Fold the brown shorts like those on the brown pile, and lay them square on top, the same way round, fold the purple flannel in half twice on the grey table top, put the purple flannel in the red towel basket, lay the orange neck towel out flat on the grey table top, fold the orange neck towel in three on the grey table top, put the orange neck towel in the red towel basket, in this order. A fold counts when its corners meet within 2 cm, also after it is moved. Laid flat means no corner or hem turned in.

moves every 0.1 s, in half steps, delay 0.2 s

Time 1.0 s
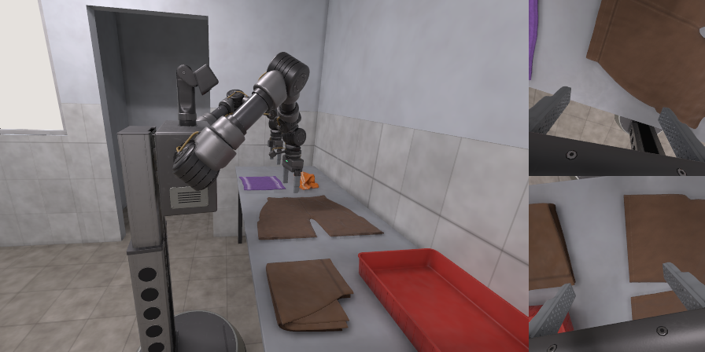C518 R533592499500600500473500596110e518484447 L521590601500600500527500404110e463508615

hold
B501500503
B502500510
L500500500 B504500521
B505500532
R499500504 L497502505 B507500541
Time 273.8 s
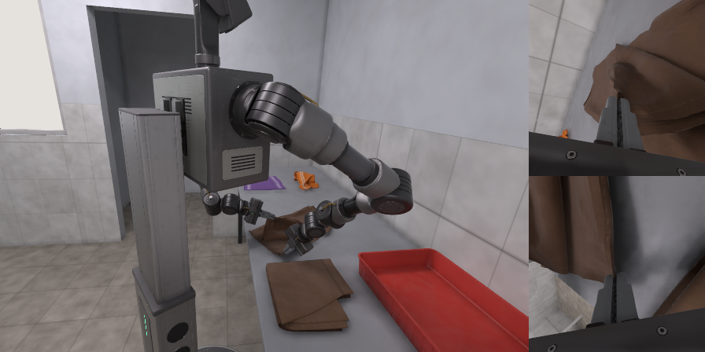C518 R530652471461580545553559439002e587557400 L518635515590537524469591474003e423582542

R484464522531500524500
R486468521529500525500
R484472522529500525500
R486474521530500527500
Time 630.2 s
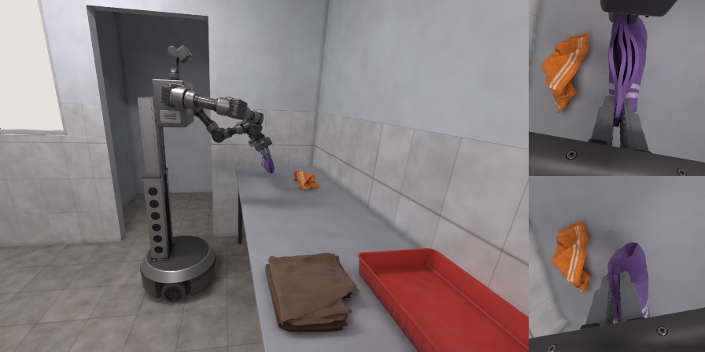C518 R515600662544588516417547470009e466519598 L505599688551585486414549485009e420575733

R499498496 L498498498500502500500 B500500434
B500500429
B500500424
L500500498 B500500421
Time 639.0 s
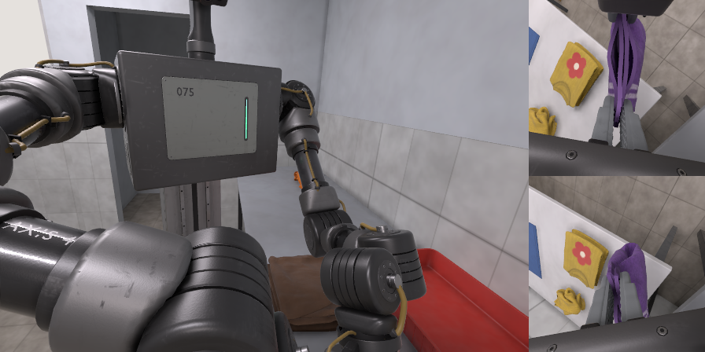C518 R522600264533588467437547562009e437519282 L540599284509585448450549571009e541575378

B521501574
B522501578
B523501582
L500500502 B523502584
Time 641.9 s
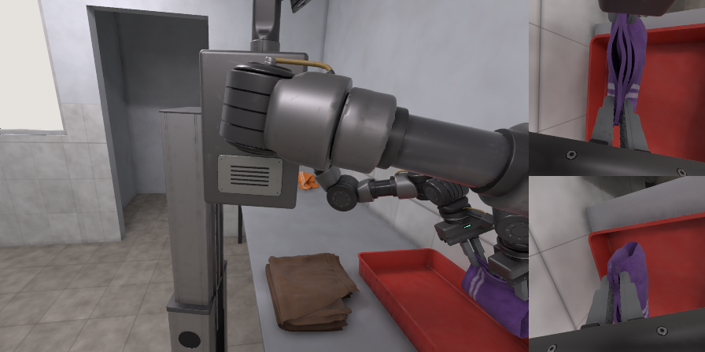C518 R651600360546588507413547486009e589519304 L646599386547585477413549502009e571575445

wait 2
R505504503 L506504501
R513510505500500498500 L513510505500500498500
R527520511499500496500 L529520511
R540528514501500494500 L542530516499500496500
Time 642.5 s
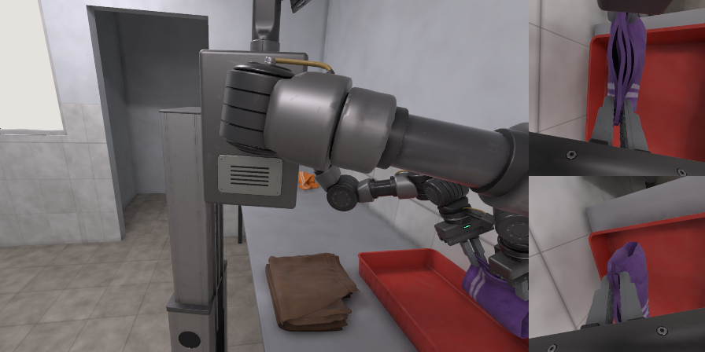C518 R651600359546588507413547486009e589519304 L646599386547585477413549502009e572575445

R549536519501500494500 L552538516501500494500
R553542518501500494500 L555542518501502494500
R548544515500500492500 L550546514501502494500
R543544510500500490500 L545546511500500492500
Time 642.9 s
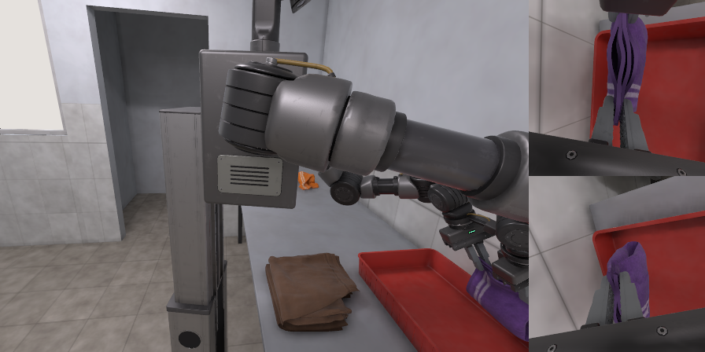C518 R658605362549587507414549487009e590523309 L653605388549584478414551503009e577571453

R538546507500500490500 L538548509500500490500
R536548505502500489500 L536548505500500490500
R532550506502498489500 L531550504500500490500
R529550504502498487500 L529550504502500489500
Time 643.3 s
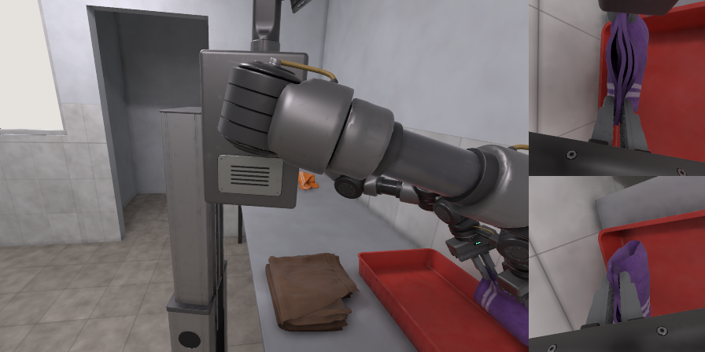C518 R667614364553585507416553487009e590529318 L662614391553582478416555504009e581568457

R521546504502500487500 L521546504502500487500
R513542504502500489500 L515540503502500487500
R502534500500500490500 L500536500
R492530500500500492500 L489530498501500494500
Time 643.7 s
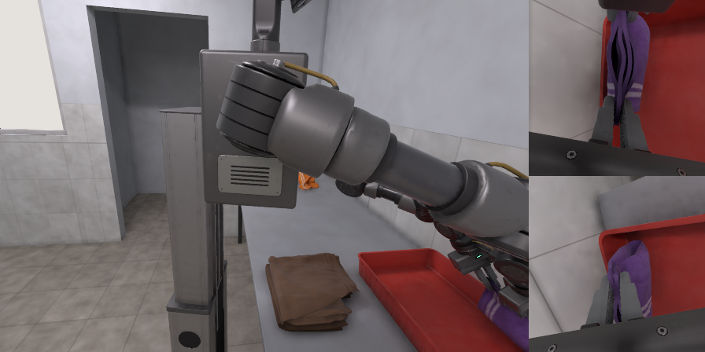C518 R672623365558581509420559488009e589537324 L668623392558579478420560505009e582566456

R481526498501500494500 L479526496501500494500
R475526497501500494500 L475524497500500492500
R474522495501500494500e491512477 L475524497
R475522497 L477522497499500494500
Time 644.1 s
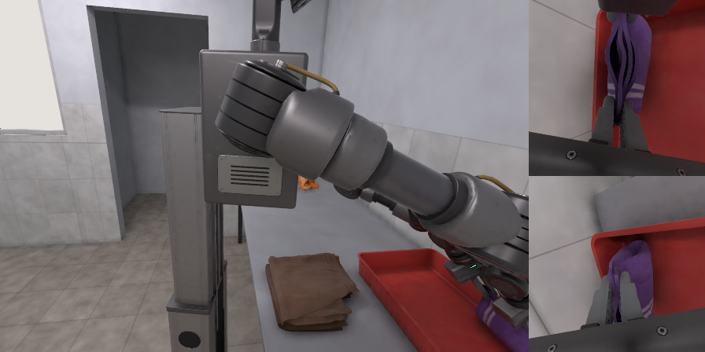C518 R671630365562578509423563488009e586543324 L667630391561576479423564505009e580568456

R475522497501500496500 L475522497
R475522497501500496500 L475522497501500496500
R477518497501500496500 L477518497501500496500
R479516496501500496500 L479516496
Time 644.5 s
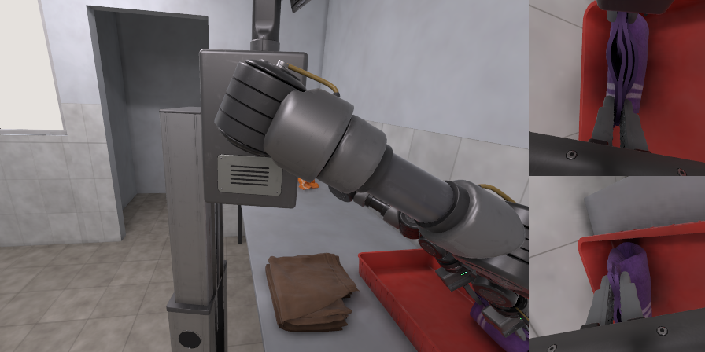C518 R667634364564576509425565489009e585545321 L662634391564574479425566505009e577572458

R483512495 L483512497
R490508500 L489506498500500498500
hold
hold
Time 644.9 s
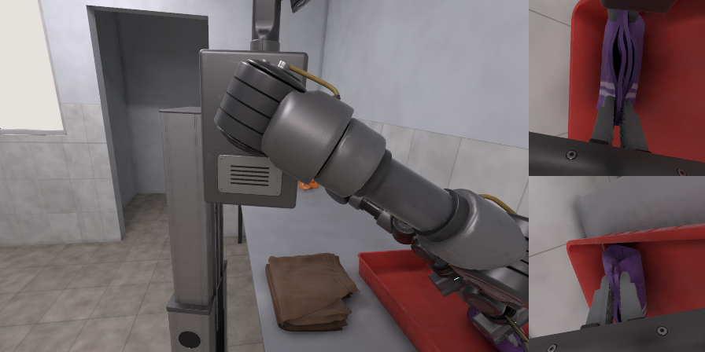C518 R662638363566575510426566489009e583548317 L658638390565573479426567505009e575574458

R500498500 L500500500
hold
hold
hold
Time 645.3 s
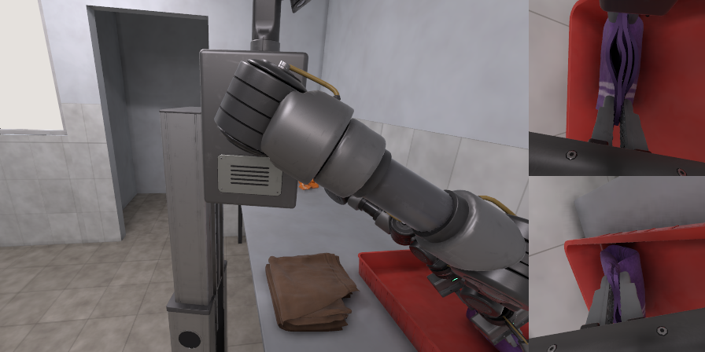C518 R662638364566575510426566489009e583548317 L658638390565573479426568505009e574575459

R498502500 L498502500
R496504501 L496504501
R492510500 L492510500
R487514498 L487514498
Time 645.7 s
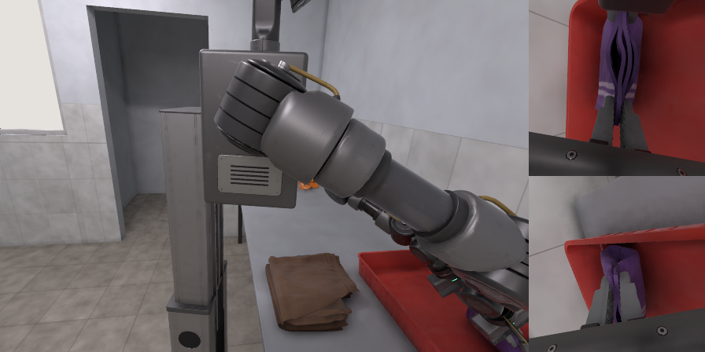C518 R662638364566575510426566489009e583548317 L658638390565573479426568505009e574575459

R483520497 L483520497
R481524498 L483522497
R483526497 L483524497
R485524497 L485524499
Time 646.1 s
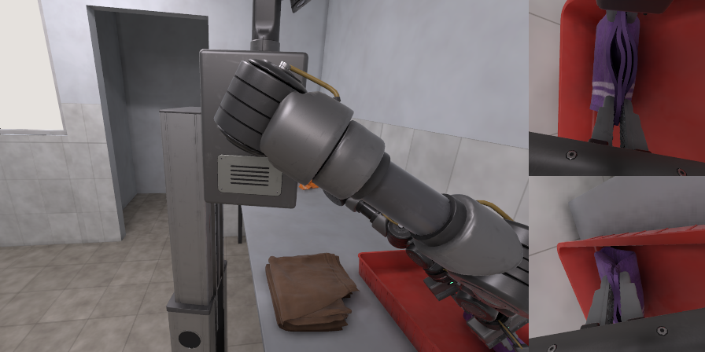C518 R659641363566575510426567489009e582550317 L655641390565573479426567505009e573576458

R487522498 L487524498
R487524498 L489522498
R492524500 L489524498
R492522500 L492524500
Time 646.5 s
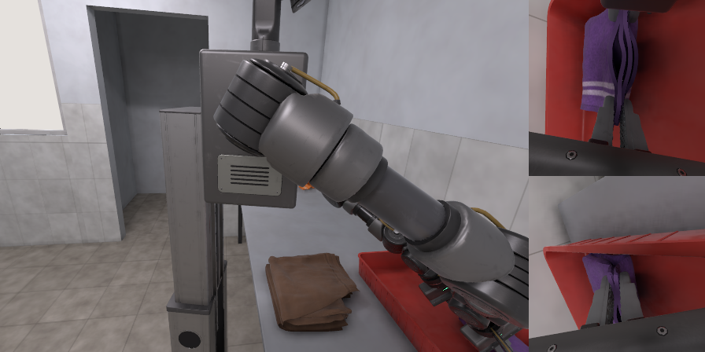C518 R657646363566575510426566489009e580553317 L652646389565573479426568505009e571577457

R492522500 L492522500
R493522497 L494522499
R496522499 L494520499
R496518499 L496518499
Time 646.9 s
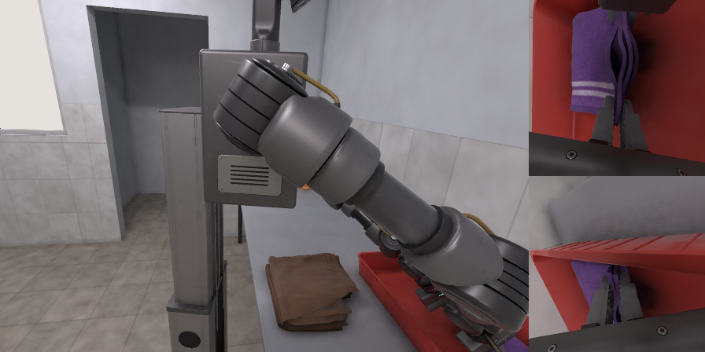C518 R655651363566575510426567489009e578556318 L651651389565573479426568505009e570578455

R496516499 L498514500
R498512498 L500510500
hold
hold
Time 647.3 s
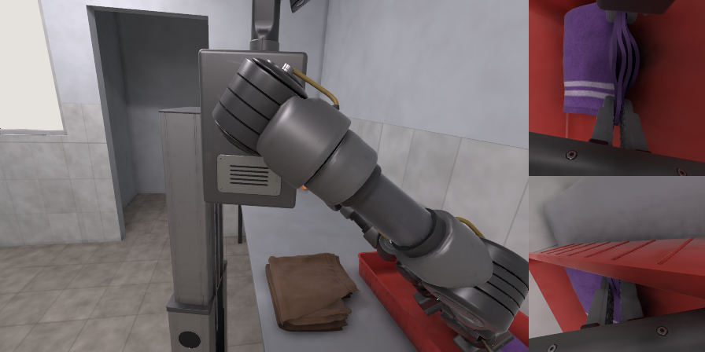C518 R654653362567574510427567489010e577558320 L650654389566572479427568505009e569579453

hold
R498502500500500500508 L498500502502500500509
R496498499500500502510 L496498501502500500510
R493498497498500502507e507490493 L494496501500500500508
R496494499498500500505e507488494 L494494499500500500511
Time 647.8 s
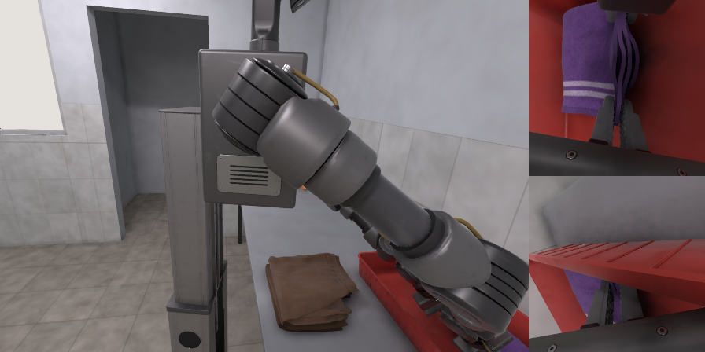C518 R654654362567574510427568489010e577559320 L650654389566572479427568505009e569579453

R494494499 L494492501
R494492499500500500514 L494492499500500500514
R494492499 L494494499
R494494499500500500508 L494494499500500500508
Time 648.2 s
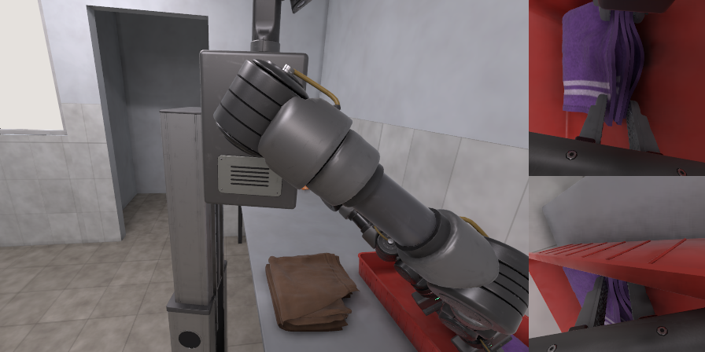C518 R653653362566574509427567489025e578557319 L649653389566573479427568506025e568580455

R494494499 L494492499
R494494499 L494494501
hold
hold
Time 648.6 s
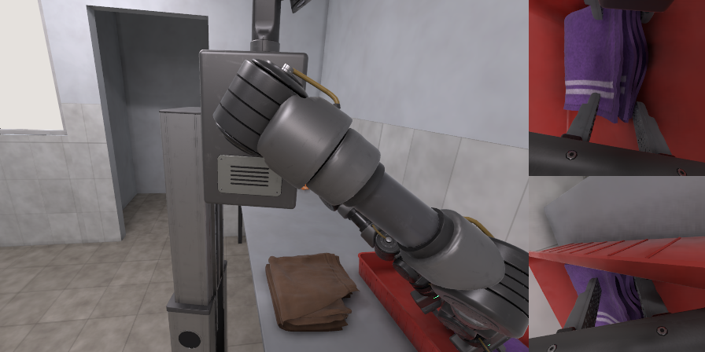C518 R652652362566574510427567489041e578556317 L647652389566573479427568506042e568580456

L500498500
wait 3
R500500500500500502500 L500500500498500502500
R502500500499500506506 L502500500499500504506
R504500501500500510500 L504502499498500511500
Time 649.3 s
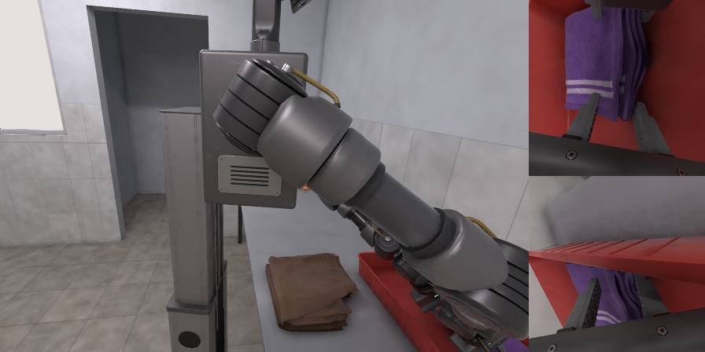C518 R651651362566574509427567489041e578556316 L647651389566573479427568506042e568580457

R504500501499500515509 L504502499499500515507
R500502502498500519500 L502502500498500519500
R500502500496500521505 L500500498496500521505
R498502500496500521500 L498500498496500521500
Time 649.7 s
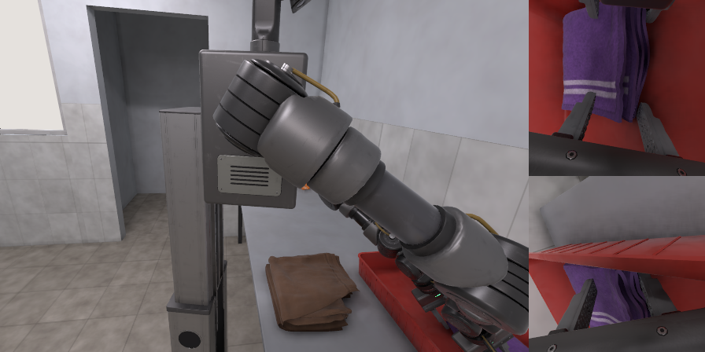C518 R652652362562578509423563489052e579555317 L648652389561576479423563505052e569579456

R498500498496500521500 L498500498496500521500
R496498501497500523500 L496500499498500523500
R496498499496500521506 L496500499498500521507
R494498501497500517500 L496498499497500517500
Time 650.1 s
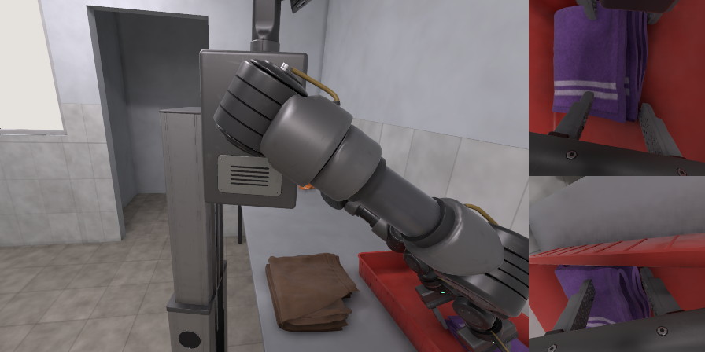C518 R652652362550586507415551487057e581553322 L647652389550583477415552504057e571577454

R494496499498500511500 L494496499498500511500
R492492500499500506500 L494492499499500506500
R491490498499500504500 L489490498499500504500
R489490498499500504500 L489490498499500504500
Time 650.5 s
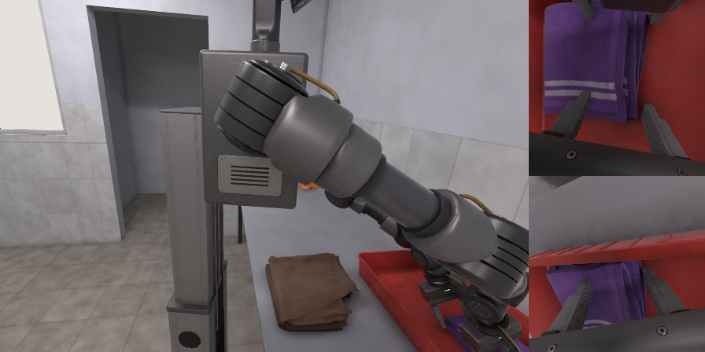C518 R651652362540591506410541486063e583551327 L647652389541588476409542503064e573575452

R489490498 L490490500
R492492500500500502500 L492492500500500502500
R494496499 L494496499500500502500
L495498497
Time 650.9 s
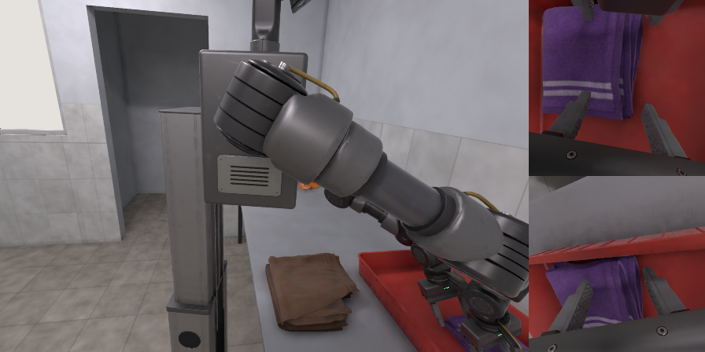C518 R649650362538592505409538486063e583549325 L645650388538589475408540503064e573575452

R498500498
hold
hold
R498494500 L498494500
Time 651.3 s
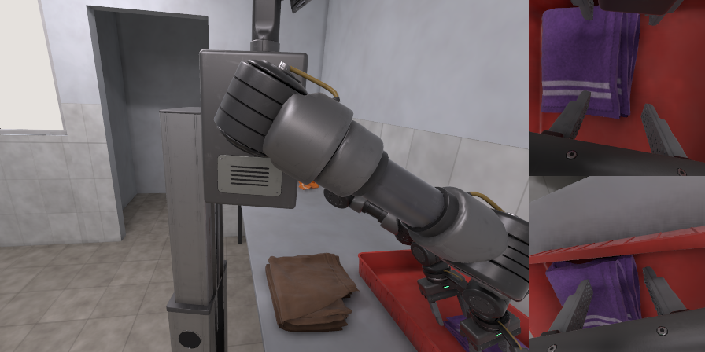C518 R648649361537593506408538486063e583549324 L644649388537589475408539503064e573576453

R496488499 L496488501
R491474498 L492476500
R485464499 L485466499
R483454497 L481454496
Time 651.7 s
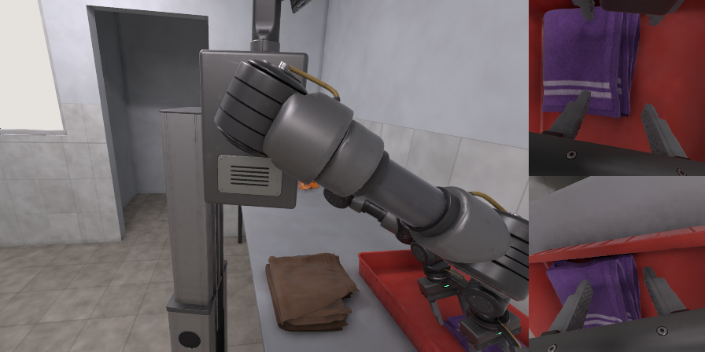C518 R648648361537593506408538486063e584548323 L644648388537589475408539502064e572576453

R479450498e509466462 L479450498
R479446498500500498500e507464462 L477448498502500498500
R476448501e505466462 L478448500501500496500
R478452502501500496500 L480450500
